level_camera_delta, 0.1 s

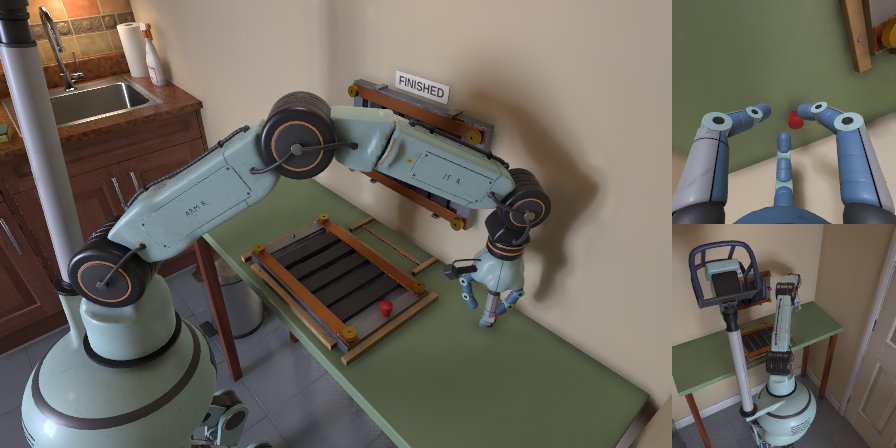R 274 610 545, -1 100 0, 34 0 94, 36, tips 0 -26 147, 23 13 146, -23 13 146. Base. Camera 677, -1 59 80, 100 2 0

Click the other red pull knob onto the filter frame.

R522500518500500499501i500501500m500500500 B500500500
